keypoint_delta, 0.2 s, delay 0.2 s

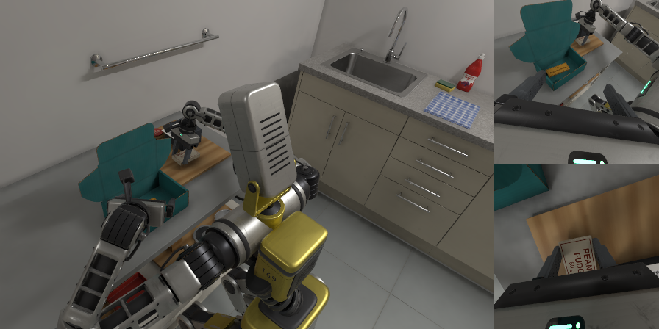R -162 861 1059, -18 97 -19, -74 0 68, 57. L -167 614 574, -2 53 84, 100 1 1, 110. Base. Camera 1676, 8 63 77, 99 -13 0

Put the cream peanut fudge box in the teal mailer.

R562473528470500508512501517 L500500500 B500500500
